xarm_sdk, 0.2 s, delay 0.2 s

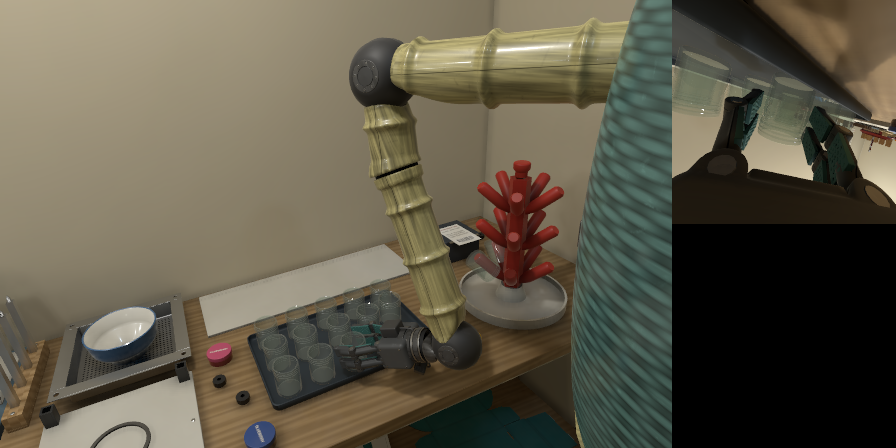R 623 -43 54, 90 27 -35, -29 96 0, 62. Camera 72 430 673, 70 -58 -42, -67 -74 -9
arm.set_servo_cartesian([622.6, -43.2, 53.7, 180.0, 69.7, -163.1])
arm.set_gripper_position(470)

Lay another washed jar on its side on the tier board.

arm.set_servo_cartesian([622.5, -42.6, 54.2, 179.9, 69.7, -163.2])
arm.set_gripper_position(310)
